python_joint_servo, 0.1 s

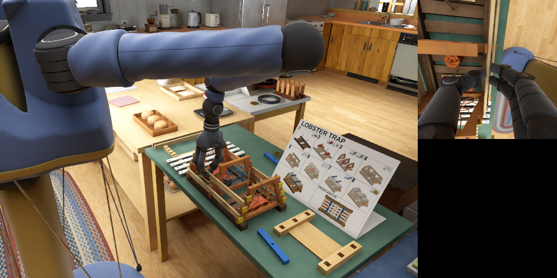R joints 99 32 -121 131 -67 -7 -6, 516 -144 894, -7 -3 -100, -98 -19 7, 1, tips 0 -12 176, 15 12 178, -15 11 178. Torso joints 774. Camera 96 -1127 1575, 35 82 -45, 92 -39 1
arm.servo_j([1.736, 0.559, -2.113, 2.279, -1.164, -0.115, -0.112])
arm.gripper.move(0.001)
arm.move_thumb(0.000, -0.012, 0.176)
arm.move_index(0.015, 0.012, 0.178)
arm.move_middle(-0.015, 0.011, 0.178)
torso.move(0.774)

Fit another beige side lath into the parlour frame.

arm.servo_j([1.723, 0.565, -2.116, 2.275, -1.156, -0.128, -0.124])
arm.gripper.move(0.000)
arm.move_thumb(0.000, 0.011, 0.164)
arm.move_index(0.015, -0.008, 0.169)
arm.move_middle(-0.015, -0.008, 0.169)
